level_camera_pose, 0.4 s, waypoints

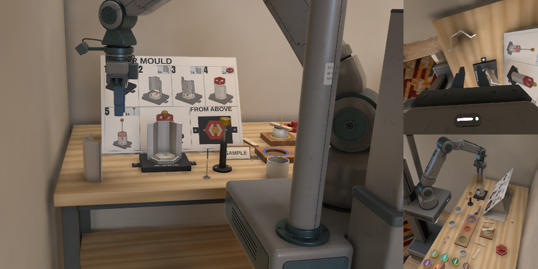R -191 251 1057, 0 100 0, -6 0 100, 28. Base. Camera 1239, 1 28 96, 100 -4 0
R452563514500600500494500600028 B500500500

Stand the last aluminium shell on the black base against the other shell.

R440569501500600500501500600028
